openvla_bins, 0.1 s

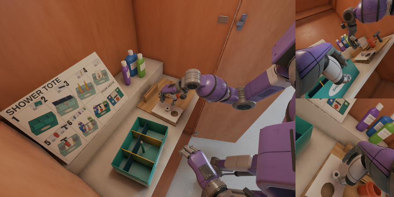R 111 20 769, 7 68 73, -83 -37 42, 45, tips 15 17 124, 21 76 126, 4 77 125, -13 77 122. L 167 230 547, -18 16 97, 37 93 -8, 26, tips 15 -27 124, 21 -68 125, 4 -67 125, -13 -67 122. Base. Camera 697, -7 -67 -74

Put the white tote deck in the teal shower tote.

129 136 136 128 128 128 118 128 128 128 128 128 128 128 128 128 128 128 128 128 128 128 128 128 128 69 128 128 128 128 128 128 128 128 128 128 128 128 128 128 128
